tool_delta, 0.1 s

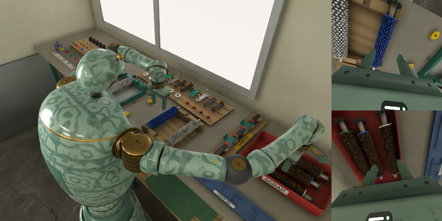R 473 757 544, 6 100 6, -71 8 -70, 55. L -48 760 921, -1 100 0, -76 -1 65, 60. Base. Camera 888, -1 66 75, 100 2 0

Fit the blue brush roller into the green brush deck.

R500500500 L501480521501500512500 B500500500
